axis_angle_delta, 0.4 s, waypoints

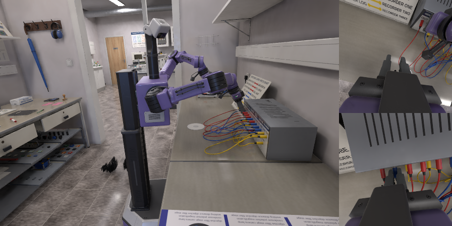R 588 -4 113, 40 -7 -91, -16 -99 0, 11. L 426 130 224, 43 1 -90, 0 -100 -1, 26. Base. Camera 126 -1136 486, 0 95 -31, 100 -2 -6

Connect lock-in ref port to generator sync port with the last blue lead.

right position: 1.5 -0.3 0.0; rotation: -0.02 -0.99 -0.14 0.7; gripper: 0.0
left position: 0.2 0.0 -0.1; rotation: -0.11 0.99 -0.05 0.1
base: 0.0 0.0 0.0
